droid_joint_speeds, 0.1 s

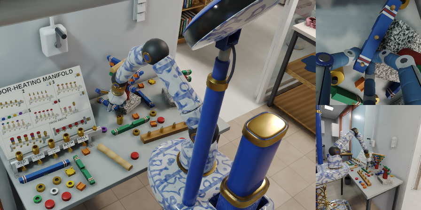R joints -16 40 -10 107 -22 16 102, 593 29 800, 34 -15 -93, 26 -93 25, 12, tips 0 -22 146, 9 7 143, -6 7 144. Torso joints 489. Base. Camera -528 791 1964, 56 -52 -64, -62 -78 9

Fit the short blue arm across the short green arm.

[-0.11, -0.28, -0.06, 0.26, 0.00, 0.02, 0.03, 1.00, 0.000, 0.000, 0.000, 0.000, 0.000, 0.000, 0.000, 0.000, 0.000, 0.000, 0.000, 0.000, 0.00]
